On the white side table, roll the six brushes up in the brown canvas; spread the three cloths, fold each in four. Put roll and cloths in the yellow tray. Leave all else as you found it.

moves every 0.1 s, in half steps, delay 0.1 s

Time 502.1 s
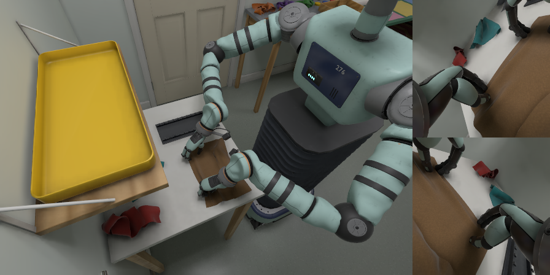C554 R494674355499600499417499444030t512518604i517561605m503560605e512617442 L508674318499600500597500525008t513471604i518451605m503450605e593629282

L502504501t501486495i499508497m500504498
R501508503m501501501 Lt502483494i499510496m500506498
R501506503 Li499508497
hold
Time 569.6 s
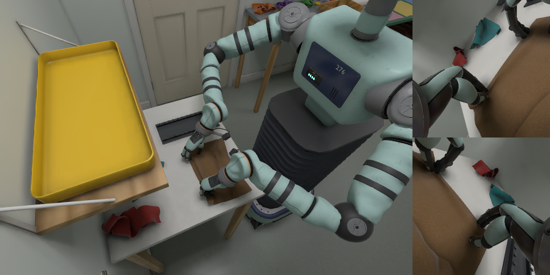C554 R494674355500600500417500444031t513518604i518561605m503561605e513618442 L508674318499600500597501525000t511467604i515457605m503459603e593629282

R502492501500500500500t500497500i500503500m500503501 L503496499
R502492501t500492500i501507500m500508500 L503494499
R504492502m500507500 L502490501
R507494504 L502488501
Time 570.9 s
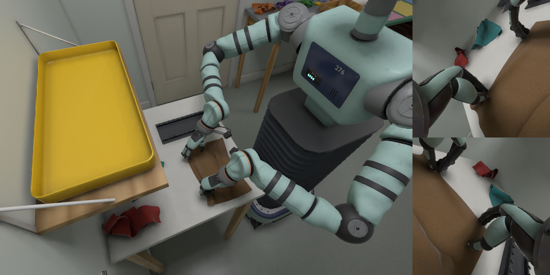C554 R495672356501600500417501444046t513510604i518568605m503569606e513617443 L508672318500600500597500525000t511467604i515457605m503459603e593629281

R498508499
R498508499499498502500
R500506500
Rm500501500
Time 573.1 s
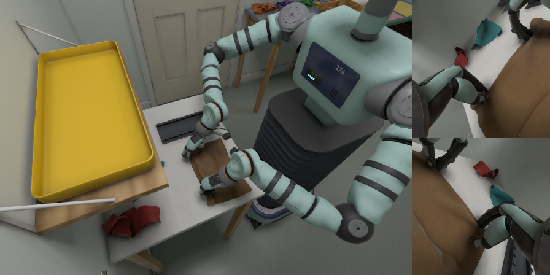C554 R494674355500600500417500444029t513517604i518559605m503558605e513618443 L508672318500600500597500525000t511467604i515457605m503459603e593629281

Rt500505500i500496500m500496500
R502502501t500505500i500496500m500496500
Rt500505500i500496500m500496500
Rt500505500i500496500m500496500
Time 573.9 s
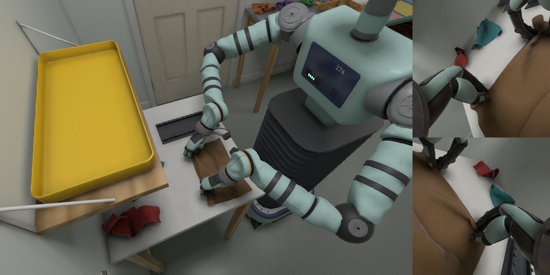C554 R494674355500600500417500444012t512525605i518550605m503549605e513618442 L508672318500600500597500525000t511467604i515457605m503459603e593629281

Ri500495500m500496500
Rt500505500i500495500m500495500
Rt500504500i500495500m500496500
Rt500504500i500495499m500495500
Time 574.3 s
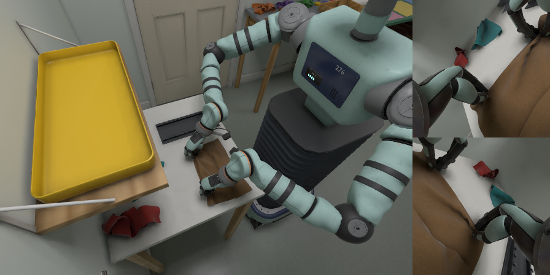C554 R494674355500600500417500444001t513530604i518544605m503544605e513618442 L508672318500600500597500525000t511467604i515457605m503459603e593629281

Rt500505500i500495499m500495500
R501504503t500506500i500495499m500495500
Rt501509497i499494498m500498498
Rt502520492i498487494m501493496
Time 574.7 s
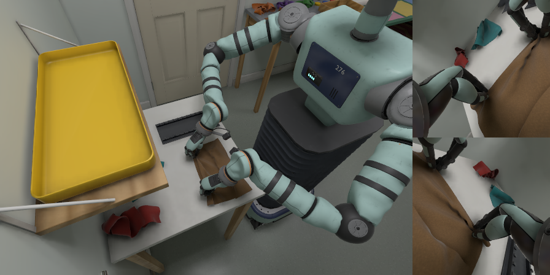C554 R494674355500600500417500444000t513531606i518542606m503541606e513618442 L508672318500600500597500525000t511467604i515457605m503459603e593629281

Rt503529486i497480490m501490494
R501504503t503530486
R502502501
Rt503530485
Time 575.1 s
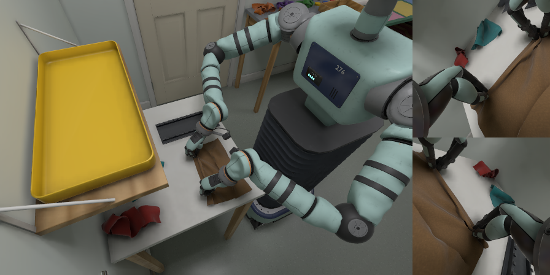C554 R494674355500600500417500444000t513532605i518541605m504541605e513618442 L508672318500600500597500525000t511467604i515457605m503459603e593629281

hold
hold
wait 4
R503496504 L504492502499500502500
R503490504499500502500 L505486503
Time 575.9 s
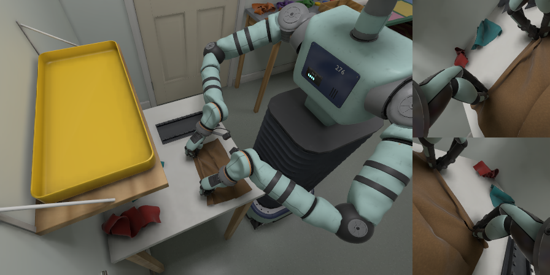C554 R494674355500600500417500444000t513532605i518541605m504541606e513618442 L508672318499600500597500525000t511467604i515457605m503459603e593629281

R505480503498500504500 L507480504498500504500
R507474504497502505500 L509476504497500505500
R509472504496502504500 L512476504499500506500
R509472504496500504500 L513474504499502506500
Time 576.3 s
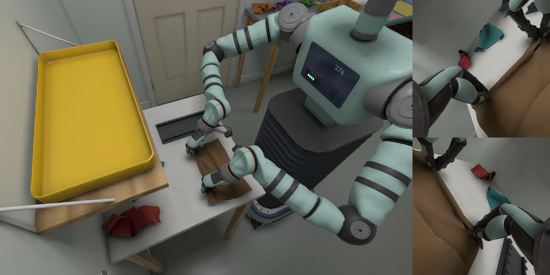C554 R495670356497600499417497444000t513532605i518541605m504540605e513617444 L509668318496600499597504525000t511467604i515457605m503459603e594628281

R509474504496500507500 L514474507497500505500
R510478507496500507500 L514476507497500505500
R513480506495500506500 L516478508498500508500
R516480508492500507500 L521480508499500511500
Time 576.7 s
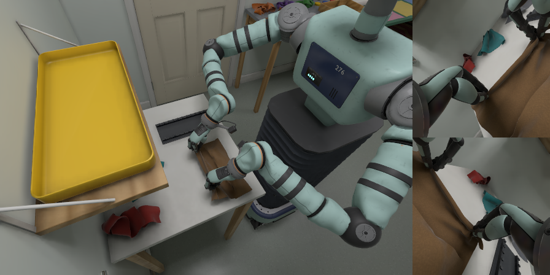C554 R496665357492600495417491444000t513532605i518541605m504540605e512617446 L512663320491600498597509524000t511467604i515457605m503459603e596628279

R521482511491502509500 L524480510498500513500
R525484512491502509500 L528480512500498513500
R528484512490502511500 L531480513500498513500
R530484512490502511500e507510517 L531482513499498515500
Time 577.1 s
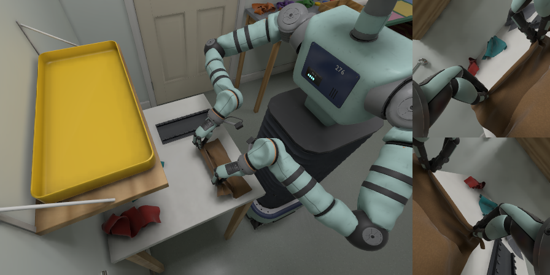C554 R501661358486598488418482446000t512533605i518541605m504540605e514618450 L517659322481598497595519525000t511467604i515457605m503459603e601630278

R527486513491502509500 L530484512499498515500
R525490512491500509500 L528486512500498513500e520506496
R520490510492500507500 L521488511500500509500
R514492507493502505500 L516492508499500506500
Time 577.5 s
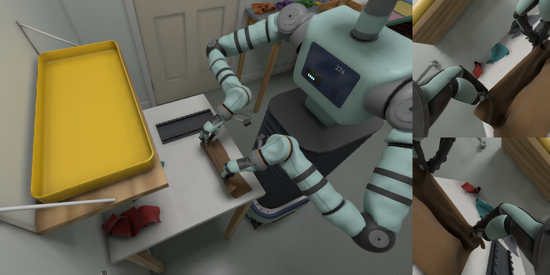C554 R506659361478596481419472449000t512533605i518541605m504540605e516621453 L523656324471596497592529526000t511466604i515457605m503459603e606633277

R509496504 L510494503
L504496502
hold
hold
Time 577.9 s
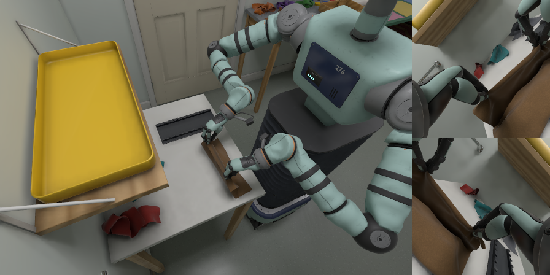C554 R507658361477595479419469450000t512533605i518541605m504540605e517623455 L524655325469595496592531526000t511466604i515457605m503459603e608633277

hold
R502496501
R504496502 L505498503501500503500
R509498504496498503500 L513500504499500506500
R516500508495498506500 L519502507498500508500
R521500511494500508500 L524504510499500511500
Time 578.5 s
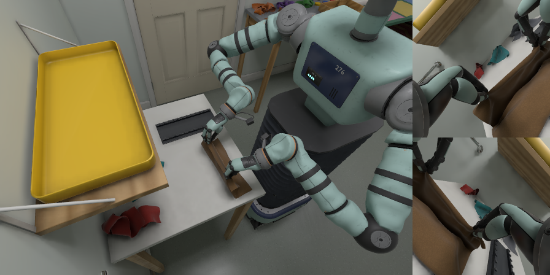C554 R508658362476595478420468450000t512533605i518541605m504540605e517623455 L525655325467594496591533526000t511466604i515457605m503459603e609634277

R526502511491500509500 L530504512498500513500
R528504512490498511500 L531506513500502513500
R527504513490498511500e513512515 L531508513500502513500i502513494
R525504512491500509500 L529510510498500513500
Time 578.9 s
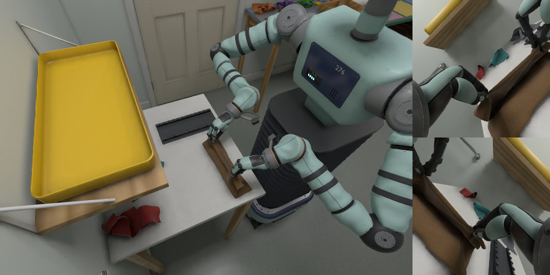C554 R513659364470591472422460451000t512533605i518541605m504540605e521627459 L531657328459591496588541525000t510466604i515457605m503459603e616637278

R521504511493500510500 L525510508498500513500
R520506510493498510500 L522510509499500511500t505481492
R519508507494498508500 L520510510497500510500e518502500
R516510508494500508500 L520514510497502510500e518502500
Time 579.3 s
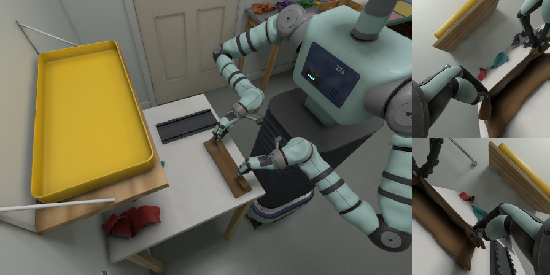C554 R517660366464587467426451454000t512533605i518541605m504540605e524630461 L536659330450587495584549525000t509466604i514457605m503458604e623639279

R516510508494500508500 L519514507497502510500e521504502
R516512508494500508500 L517516506499500511500e519506503
R516510508494500508500 L516514508498500508500e516506504
R514510507495498506500 L516514508499500506500
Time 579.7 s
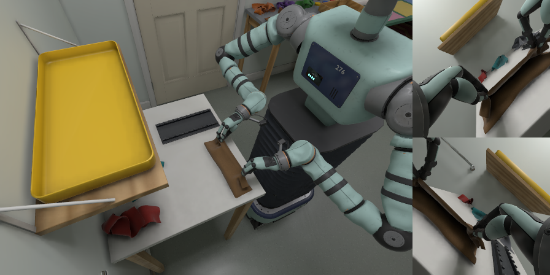C554 R521663367458583463429445456000t512533605i518541605m504540605e527633463 L539662331444582494580556523000t509466604i514458605m503458604e627640279

R514510507496498504500 L514512507499500506500
R514508507498500504500 L514512507497502505500
R513510506498500504500 L514514507498502504500
R513510506498500504500 L513514504500500504500
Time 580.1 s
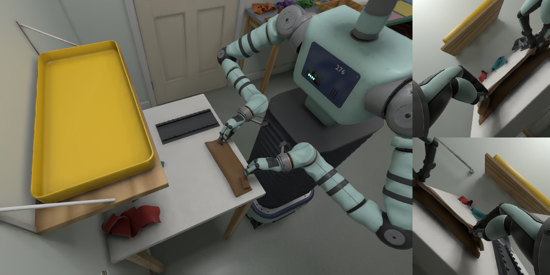C554 R524666369456580460432441457000t512533605i518541605m504540605e529635464 L542666333440580493577560522000t509466604i514458605m503458604e631642280

R511508505 L512512504
R509506504499500502500 L509508504
R507504504 L505504503499500502500
hold
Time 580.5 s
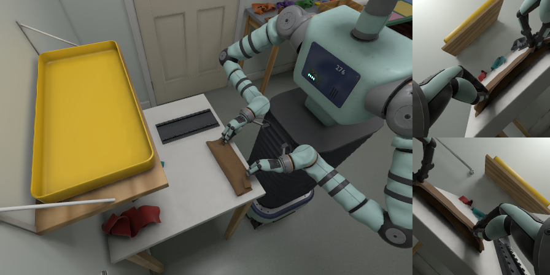C554 R526668370454579459433439458000t512533605i518541605m504540605e531637465 L545669334438579493576561522000t509466604i514458605m503458604e633643281

hold
hold
hold
R502498501503500495500 L502498501502500492500
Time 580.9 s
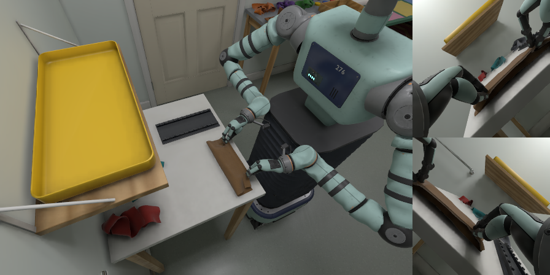C554 R526669370454579459433439458000t512533605i518541605m504540605e532637465 L545669334438578493576562522000t509466604i514458605m503458604e633643281

R504502500509502487500e492494494 L502500501504498484500
R504504500513502482500 L500504500504498478500
R502506501517502479500 L500506500504498473500
R502506501519500476500 L499504502505498471500e476502499
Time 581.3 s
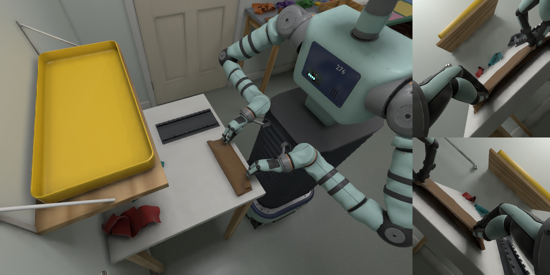C554 R527670370461585464428447455000t512533605i518541605m504540605e531636464 L545670334447585495582553524000t509466604i515458604m503458604e632643282

R504504500519500476500 L501502503506498470500
R504502500516500477500 L502502501505500471500
R502502501515502479500t504528486 L502500501506500474500m501504498
R502500501513502482500t503521491i498487494m500495497e488492487 L502498501504500478500t505487495i502508497m501501499
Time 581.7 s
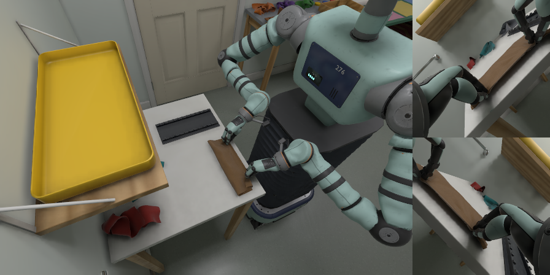C554 R527672370477594477420468449000t512533605i518541605m504540605e529636462 L545672334467594498591532526000t509466604i514458605m503458604e627643282

R502498501511500483500t501506497i499500499m499505499 L502496501505500480500t504499499i502499500m500495501
R502498501509500487500t500495499i500510500m499511500 L501496503505500485500t504506500i502491500m500491501
R502498501507500490500t500493500i500512501m499511500 L501496503504500488500t503508501i502490501m500491502
R505498503504500491500t501492500i500510499m500509500 L505498503503500490500t503508501i502490500m500494501
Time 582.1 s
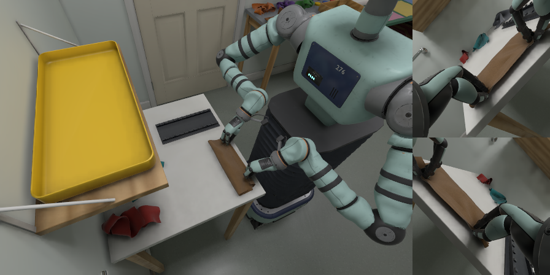C554 R528672370489598485416483448000t512534604i518544605m504544605e527635460 L546672335481598502595517527000t511467603i517456605m503454604e624644283

R511498505504500493500t500496501i500504500m500503500 L510498503501500494500t501504501i501496501
R514498507i500500499 L515498505500500496500t500501500
R517498506502500496500i500499500 L516498508500500496500
R519498507i500499500 L518500509502500496500i500501500e502502501
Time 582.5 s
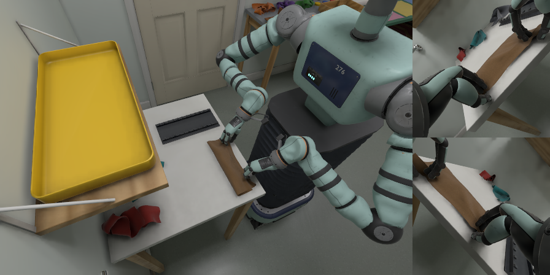C554 R530673371494599488416489447013t512526605i518553605m503552605e527635460 L548672335487599503595512527013t513474604i518447606m503448605e624644284

R518498509501500498500 L518500509e503500499
R514498507 L514498507501500498500
R513498506501500498500 L511496505
hold
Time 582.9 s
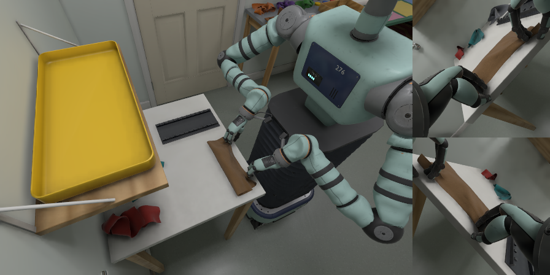C554 R533673373496599489416491447013t512527605i518552605m503552605e529637460 L551673337489599504596509527012t513473604i518448606m503448605e625645284

L504498502
hold
hold
R504492497499500502500t500499499i500501500m500501500 L500492500502498501500t500502501i500499500m500499500
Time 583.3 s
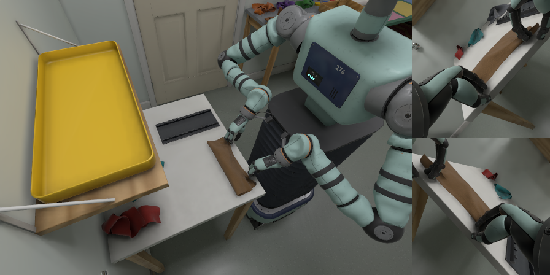C554 R534673373497599489415492447013t512527605i518552605m503552605e529637461 L552673337489599504596509527012t513473604i518448606m503448605e626645284

R507486495497502501500t500494499i500506500m500506500e496498494 L499486502503498504500t500507501i500493500m500493500
R508482493493502501500t500488500i500512500m500512500e498498495 L500480504504498504500t500512500i500488500m500488500
R508478493491502500500t500487500i500512500m500512500 L500478504504498504500t500512500i500488500m500488500
R509476491491502500500 L497478505505498507500
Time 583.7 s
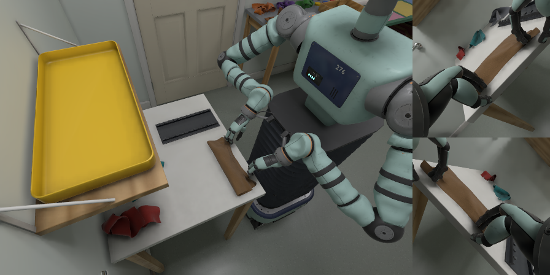C554 R535671372496599486415490448023t512522604i518557605m503557605e529637460 L551670338487599506595510529024t513479605i518442606m503442605e626645285

R507476490491504500500m500504500 L497476505505496507500
R507480490492504498500 L497478505506496505500
R506482492492502498500 L496482504506498505500
R502484492492502498500 L492486503506498505500
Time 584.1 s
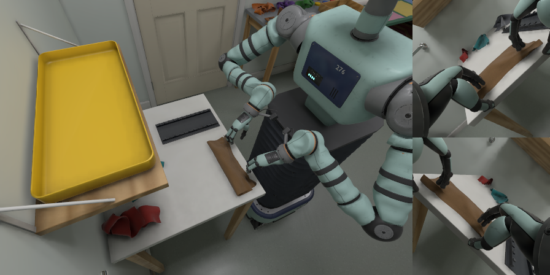C554 R536666370497598480414487451040t512513604i518565605m503565605e530639458 L550666339483598510594513532039t513487605i518435606m503435605e626646286

R496488489492504498500 L488488501507496504500
R490490488493504496500 L483490498507496504500
R487490487493504496500 L479490496507496504500
R480490486495504497500e487490494 L478490496507496504500
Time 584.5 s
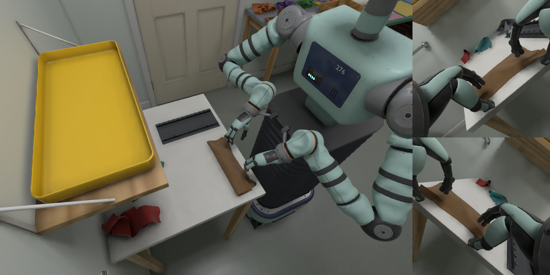C554 R535664367498597475412486454040t512513604i518565605m503566605e530639458 L547664339479597515593514535040t513487605i518435606m503435605e625646286

R479490485495504497500e486488493 L475490496505496503500
R480492486492504498500e489490495 L475492496505496503500
R479492487494504499500 L478492496505496503500
R482494491496504498500 L484494496504496502500
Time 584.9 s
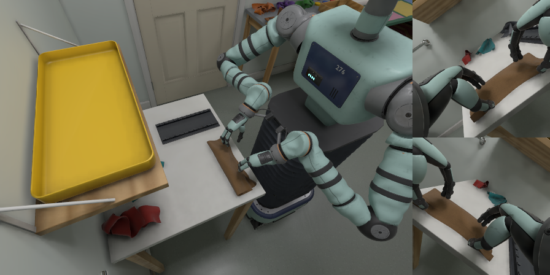C554 R531662363499595470411486457040t512513604i518565605m503566605e528637456 L542662338477595519591514538040t513487605i518435606m503435605e622645286

R487496494496502498500 L488496496504498502500e489494495
Le492494494
R500496500 L500496500
hold
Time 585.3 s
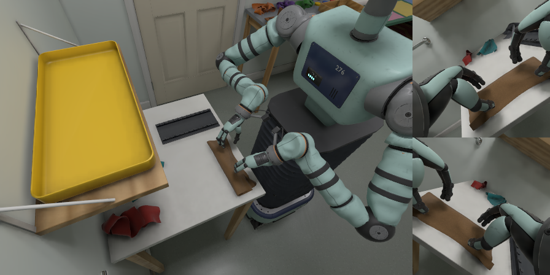C554 R528662362500595468410486459040t512513604i518565605m503566605e527636456 L539662337476595521591514540040t513487605i518435606m503435605e620645285

hold
R499498502505500494500t501503500i500497500m500497500 L501498498502500492500t500496500i500504500m500503500
R496500503511500487500t501504500i500498500m500499500 L500500496502500483500t500494499i500503499m500502499
R496502503515500483500t501512498i500493499m500496499 L498502495503498477500t501488498i499507499m500504499
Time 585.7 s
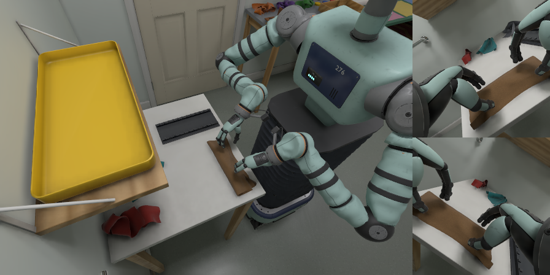C554 R527662362503596471409490459038t512514604i518564605m503564605e527636455 L539662337480595522591510540037t513485605i518436606m503436605e619645285

R496504503517500479500t500501500i500499500m501500500 L498504495504498473500t500498500i500502500m500501500
R496504504517500479500t500509499i500494499m500496500 L500504496504500473500t500493499i500505499m500503500
R496504504516500481500t500497501i500501501m500499501e483480485 L501504494503502477500t499505501i500498501m500500501
R496506503513500484500 L500506496503502481500i500498500
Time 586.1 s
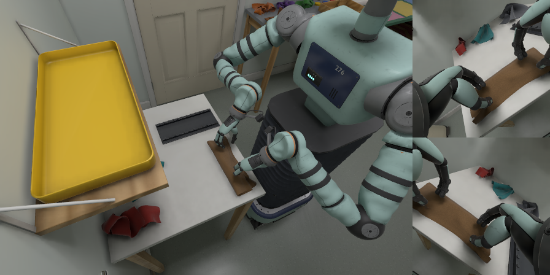C554 R526664363517597483409509459027t513521604i518559605m504562605e524634452 L539664335499597525591491541026t513478604i518441605m503439605e613644286

R499506502508500488500 L499506497502500487500
R503508504504500496500i500501500 L504508500501500494500
R507510504 L507510504499500497500
R509510504 L509512504
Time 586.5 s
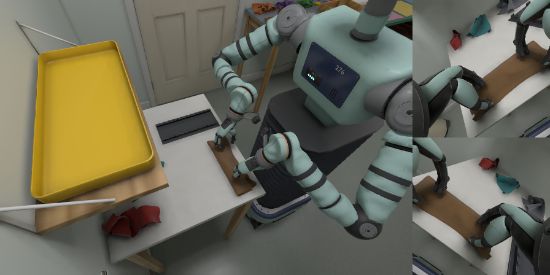C554 R526666364524596488410517460031t513518604i518561606m503562606e522632451 L539666335507596526590483540032t512483605i518439605m503438606e611643286

R511510505 L511510505
R513506506 L513506506
R513504506 L513502506
R513502506 L513502504
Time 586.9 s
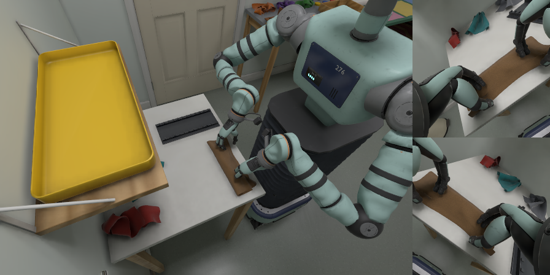C554 R529668364524596488410517460031t513518604i518561605m503562606e524633452 L541668336507596526590483540032t512483605i518438605m503438606e613644287

R513500506 L513502504
R513502504 L513500506
R513502504 L513500506
R513500506 L513502506
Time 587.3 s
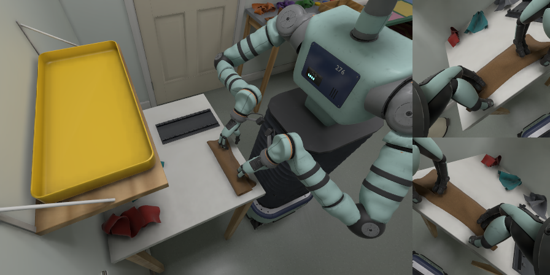C554 R531669365524596488410517460031t513518604i518561605m503562606e525635452 L544669337507596526590483540032t512483605i518438605m503438606e615645287

R513500506 L513502506
R513502506 L513500506
R511502505 L513500506
R511500505 L511502505
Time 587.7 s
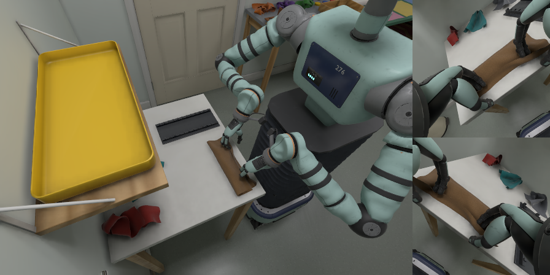C554 R534670367524596488410517460031t513518604i518561605m503562606e526636453 L546670338507596526590483540032t512483605i518438605m503438606e617646288

R513500506 L511502505
R513502504 L513502506
R512502504 L513502504
R511502505 L512500504
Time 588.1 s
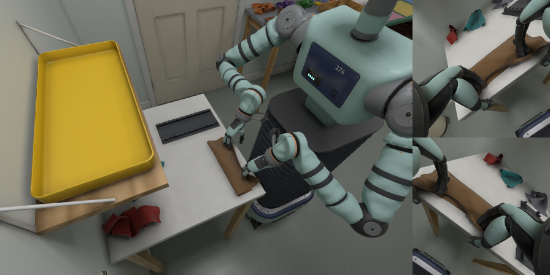C554 R536671368524596488410517460031t513518604i518561605m503562606e527637454 L549671339507596526590483540032t512483605i518438605m503438606e618647288

R513500506 L511500505
R513500506 L513500506
R514498507 L514498507
R514498507 L514498507
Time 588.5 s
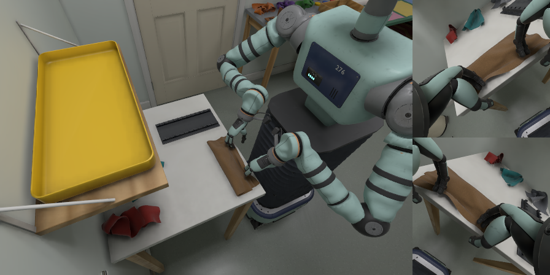C554 R538672369524596488410517460031t513518604i518561605m503562606e528638455 L551672340507596526590483540032t512483605i518438605m503438606e620647288

R515498505 L514500507e505498498
R513498504 L513498506e504498497
R511498505 L510498503
L505498503
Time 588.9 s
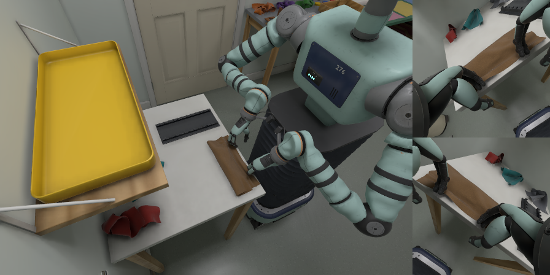C554 R541672370524596488410517460031t513518604i518561605m503562606e530639455 L554672341507596526590483540032t512483605i518438605m503438606e622648289

hold
hold
hold
R502494501498500504500t500494500i500505500m500505500 L502492501500500504500t501505500i500495501m500495500
R502488501495500506500t500489500i500511500m500511500 L502486501498500508500t501511500i500489501m500490500
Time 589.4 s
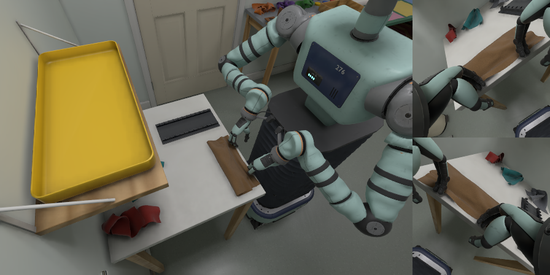C554 R541672370524596488410517460031t513518604i518561605m503562606e530639455 L554672342507596526590483540032t512483605i518438605m503438606e622648289

R500482500493500510500t500486500i500513500m500513500 L502484501496500512500t500513500i500487500m500487500
R500480500492502512500 L500482500496500513500
R498480499491502513500 L498480499495500515500
R496478498492500512500t500498500 L496478498497500514500
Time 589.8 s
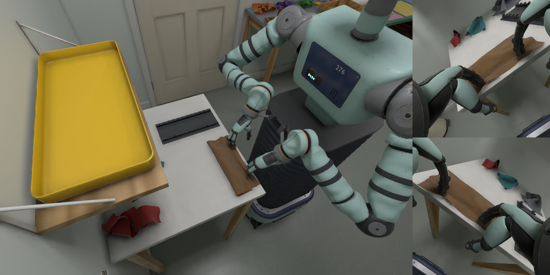C554 R541669370517597483409509460056t513505605i518574606m503574606e531640456 L553669341499597524591491540056t512495605i518426606m503426606e624648288

R496480498494500508500e491492500 L496480498499500511500
R493484496495500506500t500498500i500503500m500503500 L495484497498500508500t500503500i500497500m500497500
R490486493t500493500i500508500m500508500 L488486496500500504500t500508500i500492500m500492500
R487488491497500501500t500493500 L484488496504500502500
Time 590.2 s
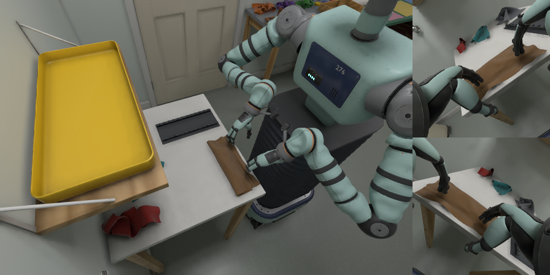C554 R539665369510597478409501459061t513503604i518576606m503576606e530639456 L552665341491597522591500541061t512497605i518424605m503424606e624647287

R481488488496500498500 L479488494504498502500
R476488486496500498500 L473488491504498502500
R474490485 L469488491e477486488
R472490484496500500500 L469490491504500502500e475486488
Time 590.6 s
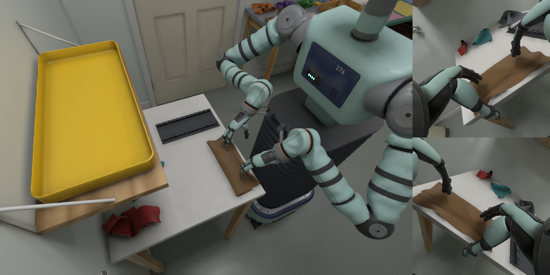C554 R535663366511597476409500459075t513496604i518583605m503583606e527637455 L547663339489596524591500541076t512505605i518417605m503417606e621646287

R472490484 L470490492
R474492485496500498500 L473492491501500503500
R479492487 L477492493
R487494491 L484494496502500501500
